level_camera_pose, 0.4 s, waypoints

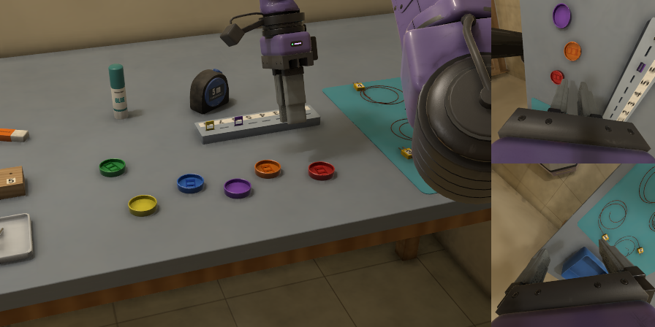R 551 397 885, 0 100 0, -96 0 28, 94. L 71 465 899, 12 93 -34, -30 36 88, 22. Camera 537, 0 52 85, 100 0 0
R638599471500600500404500528094 L518616475512593466470536588022

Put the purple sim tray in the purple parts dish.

L499618492501600499468501595022
